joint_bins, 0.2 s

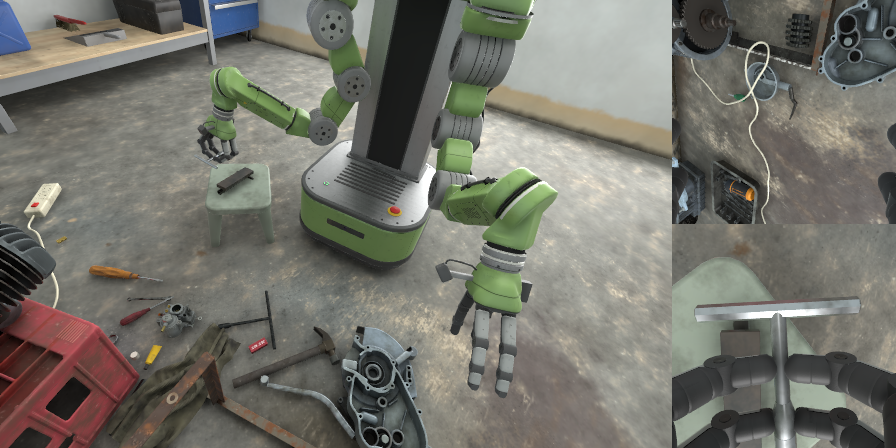R joints 53 -29 44 106 52 -135 86, 296 -464 298, 19 -18 -97, 2 -98 19, 4, tips 18 -11 130, 18 8 130, -18 12 130, -18 -13 130. L joints 20 12 36 84 44 -125 36, 615 392 431, 50 18 -85, -83 -16 -53, 126, tips 18 74 147, 18 -74 147, -18 -74 147, -18 74 147. Torso joints 128. Camera 941 249 907, -67 -27 -69, -46 88 11

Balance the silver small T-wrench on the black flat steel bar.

143 114 136 120 144 111 132 1 128 128 128 128 128 128 128 128 128 128 128 128 128 128 128 128 128 128 128 255 128 128 128 128 128 128 128 128 128 128 128 128 128
